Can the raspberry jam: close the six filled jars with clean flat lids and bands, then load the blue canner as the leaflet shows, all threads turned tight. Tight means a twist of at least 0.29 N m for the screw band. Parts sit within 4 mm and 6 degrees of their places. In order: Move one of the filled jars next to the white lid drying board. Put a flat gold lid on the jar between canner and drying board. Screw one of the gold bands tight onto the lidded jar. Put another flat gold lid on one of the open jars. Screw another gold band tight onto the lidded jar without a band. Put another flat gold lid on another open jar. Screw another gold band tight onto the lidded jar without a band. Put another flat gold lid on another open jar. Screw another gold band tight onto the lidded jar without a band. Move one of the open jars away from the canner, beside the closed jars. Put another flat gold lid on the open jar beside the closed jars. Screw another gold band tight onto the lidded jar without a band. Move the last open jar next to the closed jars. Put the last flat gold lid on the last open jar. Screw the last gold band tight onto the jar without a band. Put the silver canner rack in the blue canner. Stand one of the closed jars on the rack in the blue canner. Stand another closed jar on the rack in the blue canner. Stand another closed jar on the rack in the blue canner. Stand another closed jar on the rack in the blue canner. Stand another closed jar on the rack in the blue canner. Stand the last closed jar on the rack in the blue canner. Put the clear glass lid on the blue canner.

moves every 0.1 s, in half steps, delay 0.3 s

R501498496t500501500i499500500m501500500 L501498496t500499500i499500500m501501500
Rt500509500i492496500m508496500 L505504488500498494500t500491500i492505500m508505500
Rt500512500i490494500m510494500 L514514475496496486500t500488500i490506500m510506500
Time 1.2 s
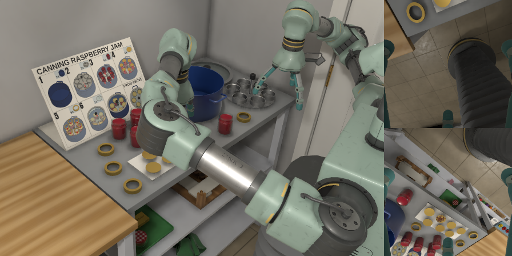C536 R577654519500600500446500416142t500418647i571541647m429541647e631624552 L496664481500600500554500584142t500582647i571459647m429459647e492615412

Rt500511500i491494500m509494500 L526530453490492472500t500489500i490506500m510505500
Rt500507499i491495499m509495499 L540542431485490457500t500492500i491505500m509505500
Rt500506500i491495500m509495500 L552546409479486443500t500494500i490506500m510505500
Rt500505500i491495500m509495500 L564546393474484433500t500495500i490505500m509506500
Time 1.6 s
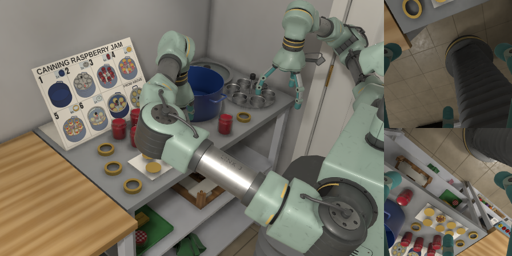C536 R577654519500600500446500416127t500429647i562536647m438536647e631624552 L497665479505600499553498585127t500572647i562464647m438464647e491616410

Rt500506500i490494500m510494500 L570536383469482429500t500495500i490505500m509506500
Rt500507500i490494500m510494500 L571522379468482425500t500493500i490506500m510506500
Rt500508500i490494500m510494500 L569506379465484425500t500492500i490506500m510505500e479600422
Rt500508500i491495500m509495500 L564492380463486424500t500492500i496503500m504502500
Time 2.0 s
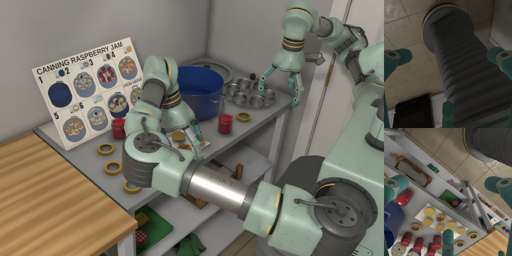C536 R577654519500600499446500416102t500437647i549529647m451529647e631624552 L510674460545588486542493591102t500563647i549471647m450472647e483632398

R501490499t500508500i496498500m504498500 L558478382463488424500t500492500i496502500m504502500
R501482499t500508500i497498500m503498500 L551466384462488423500t500492500
R497476503t500509500e498478496 L539454387462490423500t500502500
R491478510t500503500i493496499m507496499e500472494 L530446389462492423500t500495499i489507498m511507498
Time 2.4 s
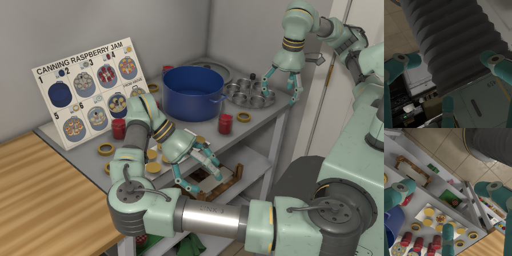C536 R577654519500600499446500416079t500448647i539523647m461523647e632624552 L522673439580554476530497595083t500552647i541476647m458476647e480650383

R477494528t500510498i484491496m516491496e497486497 L516438393463494424500t500495500i500501500m501501500
R466518547t500504499i496498499m503498499 L504432396463496424500t500491499i493504499m508504499
R453548568t500501500i506503501m494503501 L492430401466498424500t500498500i505497500m496497500
R442570582i509505502m491505502 L479428406468500422500
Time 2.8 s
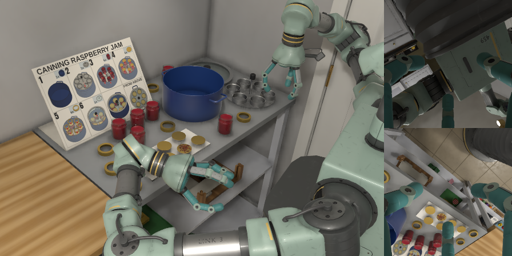C536 R576651521500600499446500416068t500455647i535520646m465520646e632621551 L528665421596512474526505597070t500548647i535480646m465480646e481661369

R437584591 L467428408469502421500
R436592593 L457430410469502421500e534500399
R437596591 L446436411472502421500e537492402
R438598590 L436440413475502421500e539480403
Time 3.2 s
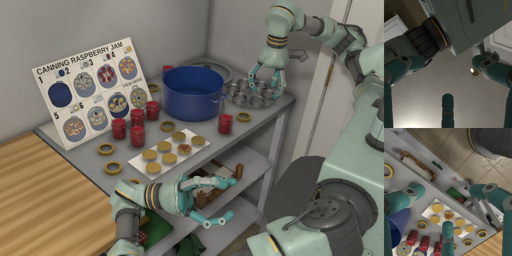C536 R567660534500600499446499416068t500458646i536521647m464521647e631624552 L526651404590461478529513595071t500544647i538478646m463478646e486668350

R440600588 L426450415479502419500
R439602585 L419458416480502417500
R443600581 L419468419483502423500
R450594571 L424478426486500428500
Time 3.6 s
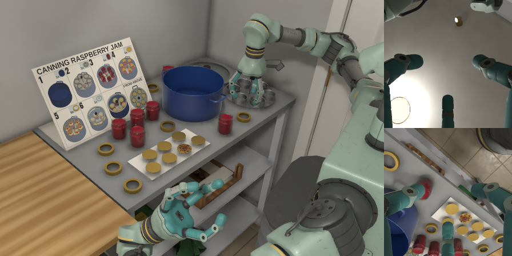C536 R554680552501600499446499416069t500458646i537521647m463521647e623634553 L512637386554416490538513592073t500545647i539478646m462477646e495666326

R462580554 L439488440491500441500
R476562535 L455494454496500456500
R488538519 L474496472497500473500e520494478
L488496486
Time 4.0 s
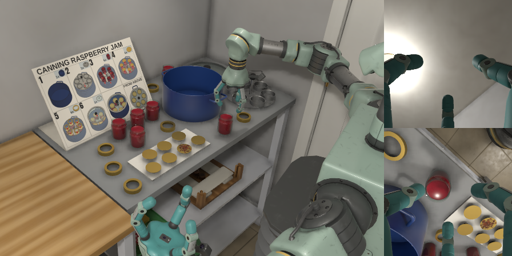C536 R545696565501600499446499416069t500458646i537521647m463521647e615640552 L498632374516401499542505591073t500545647i539478646m462477646e501661314

hold
R501498499501502501500
hold
hold
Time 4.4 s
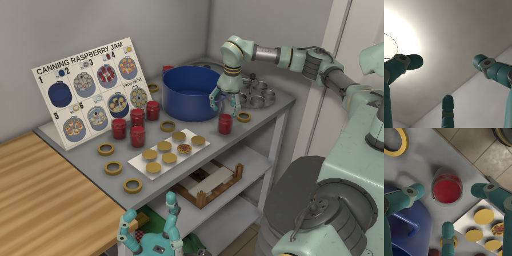C536 R543703568500600499446500416069t500458646i537521647m463521647e611645551 L492632370500400501542500591073t500545647i539478646m462477646e506658308

R501496499
hold
L504498498
R503494497 L505496497
hold
R504494498
hold
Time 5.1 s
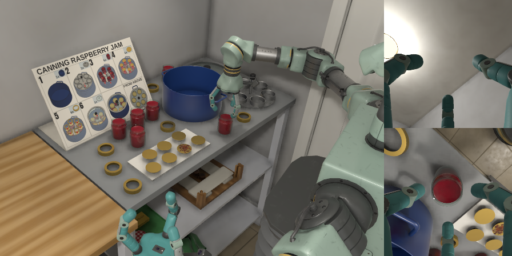C536 R542703568500600500445500417069t500458646i537521647m463521647e611645551 L492632370500400500542500591073t500545647i539478646m462477646e506658308

hold
L503498500
R501498499
R501508499
R501520499
R501544499
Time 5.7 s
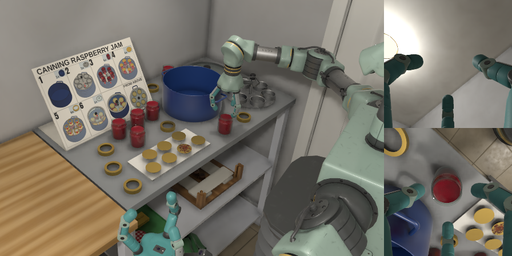C536 R543702568500600500445500417069t500458646i537521647m463521647e612645551 L493632370500400500542500591073t500545647i539478646m462477646e506658308

R500560500
R501562499
R503550500
R503534500
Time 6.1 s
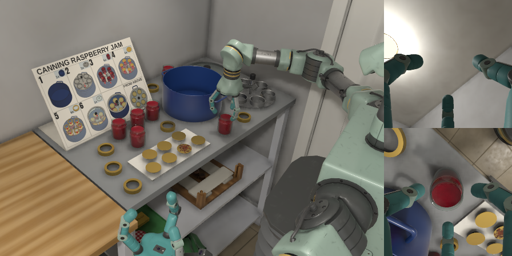C536 R542709568500600500445500417069t500458646i537521647m463521647e611649551 L493632370500400500542500591073t500545647i539478646m462477646e506658308

R503522500
R503514497
R501508499t500501500i499499500m501499500
R501504499500498500500t500503500i495497499m505497499
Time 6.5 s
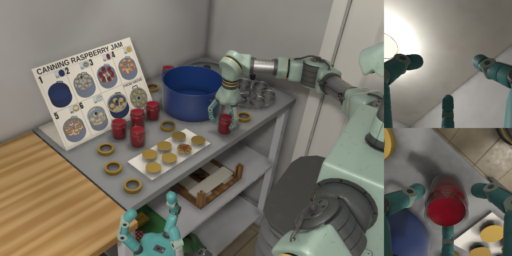C536 R542716568500600500445500417069t500458646i537521647m463521647e611652550 L493632370500400500542500591073t500545647i539478646m462477646e506658308

Rt500502500i498499500m502499500
Rt500505500i496498500m504498500
Ri496498500m504498500
Rt500505500i496498500m504498500
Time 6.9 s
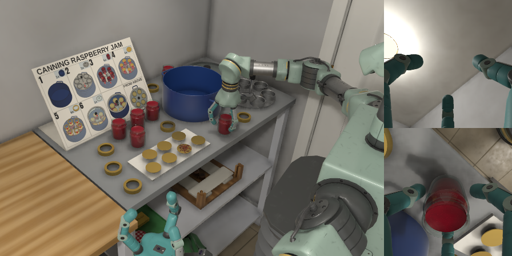C536 R542718568500600500445500416064t500459646i534520646m465520646e611654550 L493632370500400500542500591073t500545647i539478646m462477646e506658308

Rt500499500i496498500m504498500
Ri496498500m504498500
Ri496498500m499500500
Rt500503499i498499499m503498499
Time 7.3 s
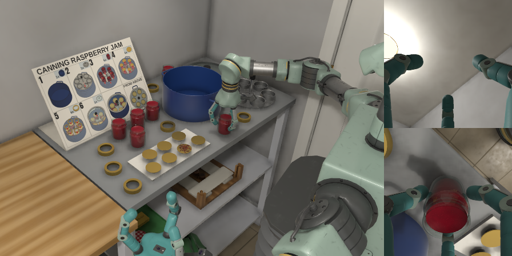C536 R542719568500600500445500416056t500463647i531518646m469518646e611654550 L493632370500400500542500591073t500545647i539478646m462477646e506658308

Rt500509498i491495497m510494497
Rt500515497i484491494m518490494
R503496500t500516496i481489492m520489492
R503488500
R501478499
R491468495501502501500t500514496
R477466490501504501500
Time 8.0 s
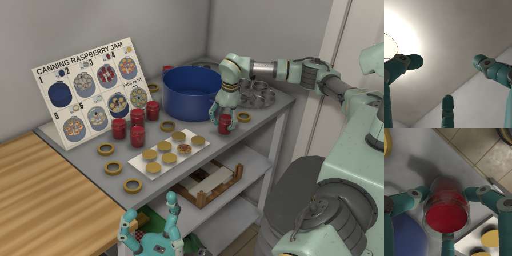C536 R542719568500600500445500416052t500464646i528516646m471517646e611654550 L493632370500400500542500591073t500545647i539478646m462477646e506658308

R449470479500510500500
R426478471500514500500
R425488470500512500500
R444498476500508500500
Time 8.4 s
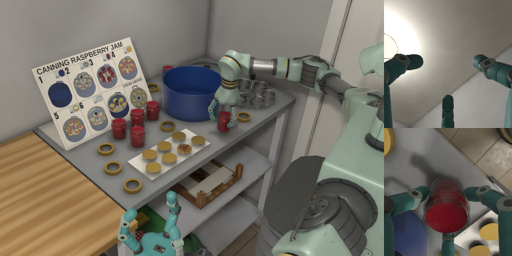C536 R540714567500600500444500417051t500464646i528516646m471517646e607651550 L493632370500400500542500591073t500545647i539478646m462477646e506658308

R470506486
R488510495501502501500
R500508497
hold
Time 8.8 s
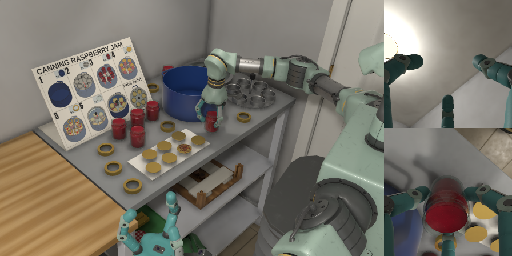C536 R527713563500600500439500421051t500464646i528516646m471517646e596651546 L492632370500400500542500591073t500545647i539478646m462477646e506658308

hold
Ri481491493
hold
R503496500
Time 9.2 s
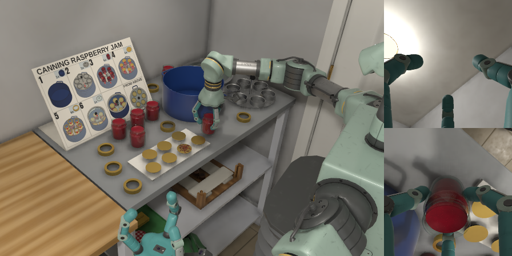C536 R526715562500600500438500421051t500464646i528516646m471517646e595652546 L493632370500400500542500591073t500545647i539478646m462477646e506658308

hold
R503498500
R503502500
R503506500
R503508500
R503508500
R503508500
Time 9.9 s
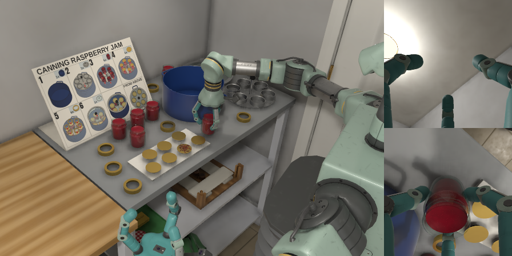C536 R526716562500600500438500421051t500465646i528516646m471517646e595653546 L493632370500400500542500591073t500545647i539478646m462477646e506658308

R504508498t500508498i489495497m511494497
Rt500501500i499499500m501499500
Rt500499500i501501500m499501500
Rt500497500i502501500m498501500
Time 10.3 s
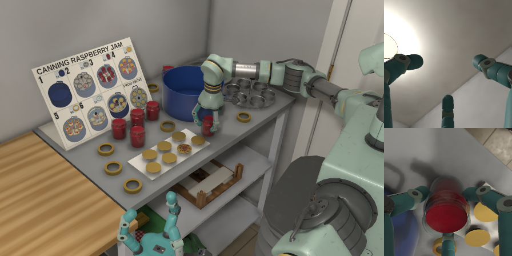C536 R526718563500600500438500421051t500465646i528516646m471517646e595654545 L493632370500400500542500591073t500545647i539478646m462477646e506658308

R501498499t500497500i503502500m498501500
Rt500493500i508504500m494504500
Rt500493500i509505500m492505500
Rm493504500
Ri504502500
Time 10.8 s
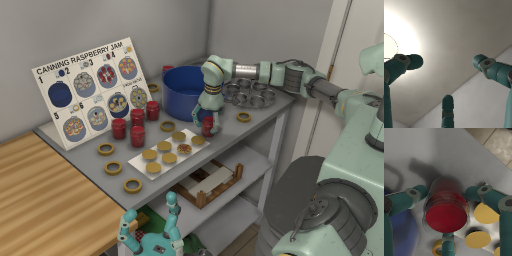C536 R527718563500600500438500421058t500461646i530518646m468518647e595654545 L493632370500400500542500591073t500545647i539478646m462477646e506658308

Ri502501500
hold
hold
hold
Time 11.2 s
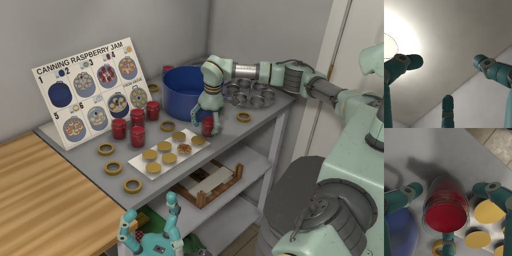C536 R526718562500600500438500421075t500454646i539523646m460523647e595654545 L493632370500400500542500591073t500545647i539478646m462477646e506658308

hold
R504498501
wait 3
R504480498
R503460497t500504500i497498500m504498500
R500434497500492500500t500505500i496498500m504497500
R498420493500480500500t500505500i496498500m504497500
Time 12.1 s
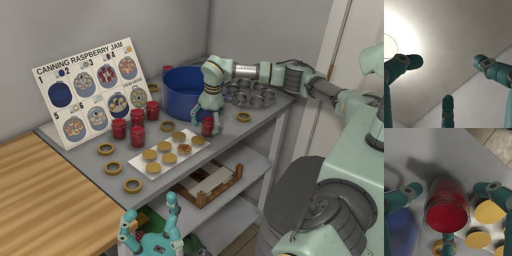C536 R527718563500600500438500421075t500454646i539523646m460523647e595654545 L493632370500400500542500591073t500545647i539478646m462477646e506658308

R492420482500456500500t500501500i499499500m501499500
R484434467500434500500t500505499i494496499m506496499
R476458455499418499500t500502500i498498500m503499500
R473478449499412499500t500505499i494496499m507496499
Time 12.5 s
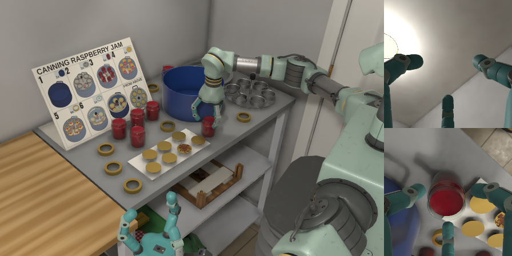C536 R526709562500600500442500418067t500459646i536521646m464521647e596649546 L493632370500400500542500591073t500545647i539478646m462477646e506658308

R475500450499410499500t500500501i500501501m499500501
R476514455500412500500m498501500
R481530461500412500500
R486542468500412500500t500499500m499501500
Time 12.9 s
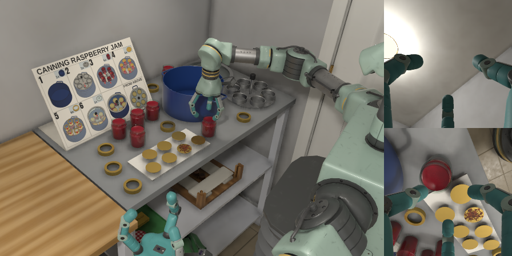C536 R522700554500600500491500400056t500463646i531518646m469518646e591641545 L493632370500400500542500591073t500545647i539478646m462477646e506658308

R489552477500418500500
R494554486500428500500
R497548492499444501500
R501538496499460501500
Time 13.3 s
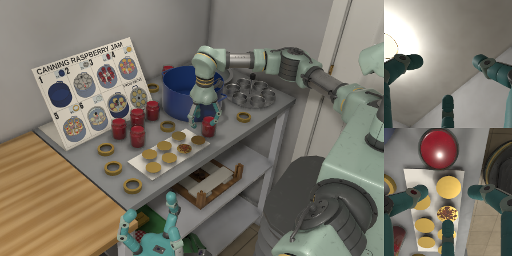C536 R518705548501600500539500408061t500462647i533519647m467519646e588643543 L493632370500400500542500591073t500545647i539478646m462477646e506658308

R503522497501478501500
R503508500501490501500
hold
R503498500
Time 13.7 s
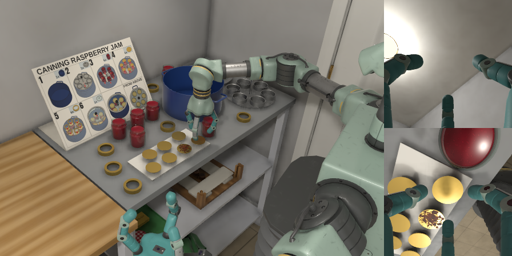C536 R517715546500600500572500431061t500461647i533519647m467519647e587647542 L493632370500400500542500591073t500545647i539478646m462477646e506658308

hold
R503500500
R506514503
R507530504
R507534504
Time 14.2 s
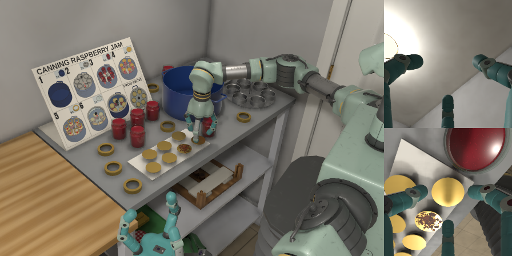C536 R517716546500600500574500433061t500461647i533519647m467519647e587647542 L493632370500400500542500591073t500545647i539478646m462477646e506658308

R504526501
R503516500
R503510500t500504500i496497500m504498500
Rt500505500i495497500
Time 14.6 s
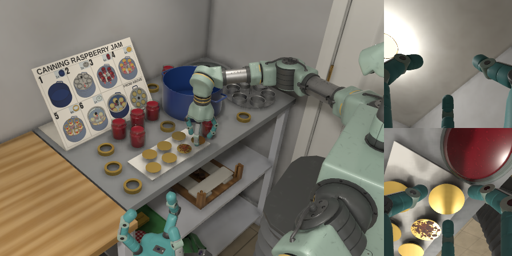C536 R517721546500600500574500433061t500461647i533519647m467519647e587651542 L493632370500400500542500591073t500545647i539478646m462477646e506658308

Rt500505500i495497500m504497500
Rt500505500i495497500m504497500
Rt500505500i495497500m504497500
Rt500501499i498498499m502499499
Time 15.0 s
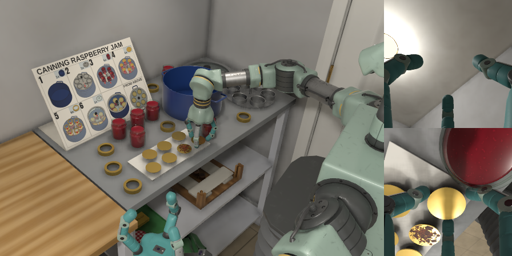C536 R517723546500600500574500433053t500465647i529517647m470518647e587651542 L493632370500400500542500591073t500545647i539478646m462477646e506658308

R503494500t500501499
R503478500
R503454500500498500500i498499499
R504420504500486500500
R506390508500472500500
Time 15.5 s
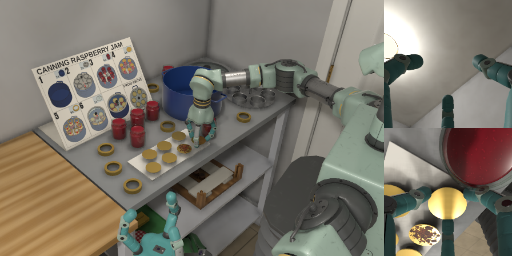C536 R517723546500600500574500433050t500467647i528516647m471517646e587651542 L493632370500400500542500591073t500545647i539478646m462477646e506658308

R515370522500452500500
R528370538499440499500
R539392559499438499500
R543422569499446499500
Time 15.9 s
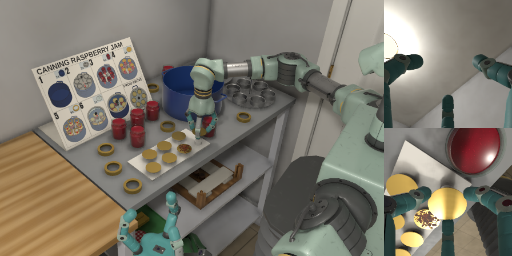C536 R518708547500600501581500441050t500467647i528516647m471517646e589640544 L493632370500400500542500591073t500545647i539478646m462477646e506658308

R542456567499462499500
R533478554500476500500
R523492531500488500500
hold
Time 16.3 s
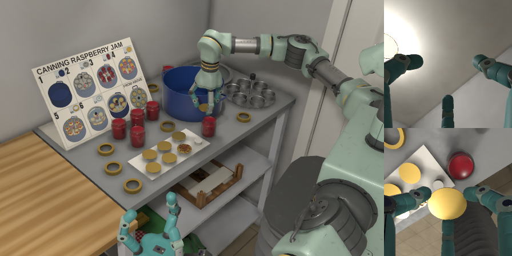C536 R524690558500600500596500473050t500467647i528516647m471517646e594629546 L493632369500400500542500591073t500545647i539478646m462477646e506658308

hold
hold
R501508499
R500524500
